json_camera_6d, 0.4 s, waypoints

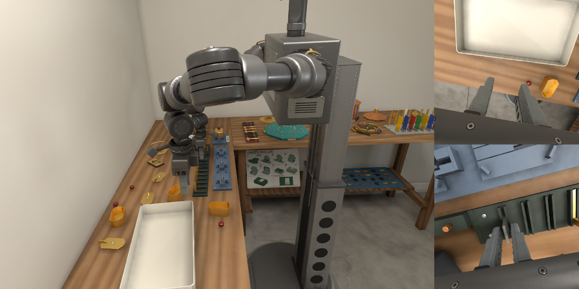R -85 64 1527, 4 90 43, -1 43 -90, 16. L -98 128 844, 4 90 44, 1 -44 90, 40. Base. Camera 762, -4 -90 -43
{"right": {"position": [-0.085, 0.064, 1.527], "rotation": [0.999, -0.034, -0.026, -0.009, 0.432, -0.902], "gripper": 0.016}, "left": {"position": [-0.098, 0.128, 0.844], "rotation": [-0.999, 0.030, 0.025, 0.010, -0.436, 0.900], "gripper": 0.040}, "base": [0.000, 0.000, 0.000]}

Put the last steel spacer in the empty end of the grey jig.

{"right": {"position": [-0.085, 0.064, 1.526], "rotation": [0.999, -0.038, -0.015, 0.003, 0.432, -0.902], "gripper": 0.000}, "left": {"position": [-0.097, 0.128, 0.844], "rotation": [-0.999, 0.030, 0.025, 0.010, -0.436, 0.900], "gripper": 0.040}, "base": [0.000, 0.000, 0.001]}
